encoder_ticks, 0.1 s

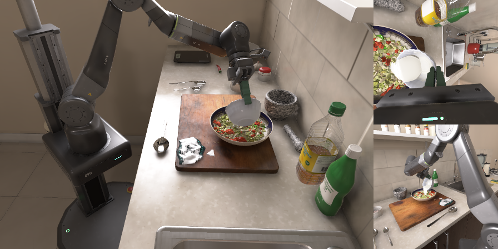R joints -58 38 75 -50 75 23, 530 362 1117, 63 -40 -67, 51 -43 74, 4. Torso joints 458. Camera 903 -249 1556, -58 54 -61, 68 73 0
1388,2479,2904,1475,2904,2313,4,458

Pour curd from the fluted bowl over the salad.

1348,2492,2946,1353,2925,2372,0,458
